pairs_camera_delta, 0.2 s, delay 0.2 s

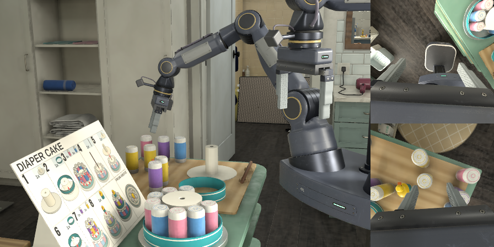R -117 14 1749, -28 95 18, -15 -22 96, 59. L 238 -33 988, 2 97 23, -50 -19 85, 110. Base. Camera 576, -2 -97 -23

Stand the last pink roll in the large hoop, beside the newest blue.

R: position x=-23 y=-15 z=+89 rotation rx=+0.2 ry=+5.6 rz=+4.2 | L: position x=+0 y=+0 z=+0 rotation rx=+0.1 ry=+0.0 rz=+0.0 | base forward=+0 left=+0 turn_left=+0.0
